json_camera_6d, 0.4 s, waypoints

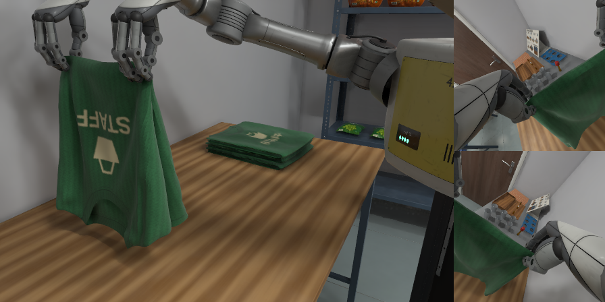R -319 -178 701, 0 93 36, -59 30 -75, 4, tips 17 43 133, 25 63 135, 6 64 135, -11 57 131. L -141 -132 580, 0 93 36, 59 -29 75, 7, tips 18 -44 133, 24 -66 135, 6 -67 135, -11 -62 132. Base. Camera 475, 0 -93 -36
{"right": {"position": [-0.319, -0.178, 0.701], "rotation": [0.806, 0.212, -0.553, -0.592, 0.295, -0.750], "gripper": 0.004, "thumb": [0.017, 0.043, 0.133], "index": [0.025, 0.063, 0.135], "middle": [0.006, 0.064, 0.135], "ring": [-0.011, 0.057, 0.131]}, "left": {"position": [-0.141, -0.132, 0.580], "rotation": [-0.807, -0.215, 0.550, 0.590, -0.290, 0.753], "gripper": 0.007, "thumb": [0.018, -0.044, 0.133], "index": [0.024, -0.066, 0.135], "middle": [0.006, -0.067, 0.135], "ring": [-0.011, -0.062, 0.132]}, "base": [0.000, 0.000, 0.000]}

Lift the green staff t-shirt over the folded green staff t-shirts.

{"right": {"position": [-0.246, -0.176, 0.661], "rotation": [0.513, 0.307, -0.802, -0.859, 0.185, -0.478], "gripper": 0.000, "thumb": [0.018, 0.057, 0.128], "index": [0.023, 0.052, 0.131], "middle": [0.006, 0.058, 0.133], "ring": [-0.011, 0.057, 0.131]}, "left": {"position": [-0.131, -0.107, 0.485], "rotation": [-0.512, -0.307, 0.803, 0.859, -0.183, 0.478], "gripper": 0.000, "thumb": [0.019, -0.057, 0.128], "index": [0.023, -0.056, 0.132], "middle": [0.007, -0.061, 0.133], "ring": [-0.011, -0.062, 0.132]}, "base": [0.000, 0.000, 0.000]}
